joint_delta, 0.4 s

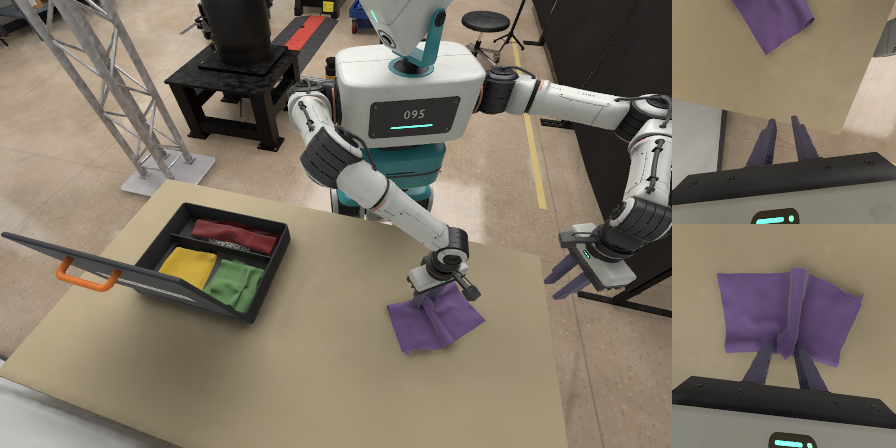R joints 107 -4 -130 84 -64 53 57, 439 23 14, 0 0 -100, 26 -96 0, 39. L joints 98 55 -99 96 94 -87 -49, 485 303 117, 0 0 -100, -100 -1 0, 28. Torso joints 395. Base. Camera 746 -230 780, -61 4 -79, 10 99 -2

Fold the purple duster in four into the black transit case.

R499500498501498498502494 B500500500
